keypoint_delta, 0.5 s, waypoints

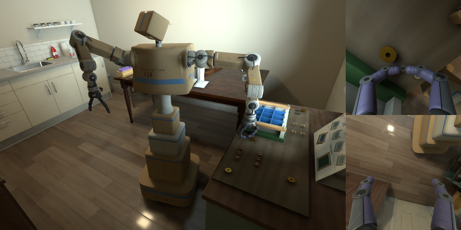R -536 565 1112, 0 100 0, 96 0 -29, 126, tips 0 -74 146, 0 74 147. L 405 702 906, 0 100 0, -97 0 -22, 9, tips 0 13 130, 0 -13 131. Base. Camera 713, -3 49 87, 100 6 0

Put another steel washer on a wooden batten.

R500500500 L500491500509501501491501497t500498498i500505497 B500500500
